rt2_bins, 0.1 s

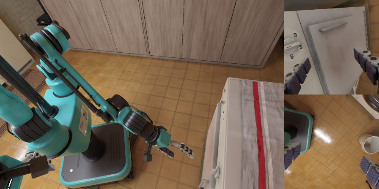R 248 -479 1104, 0 0 -100, 0 -100 0, 116. L 602 -341 802, 57 -29 -77, -68 35 -64, 90. Camera 520 -564 1500, -4 64 -77, 98 -13 -15

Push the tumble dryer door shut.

1 128 128 128 128 128 128 0 128 128 128 128 128 128 56
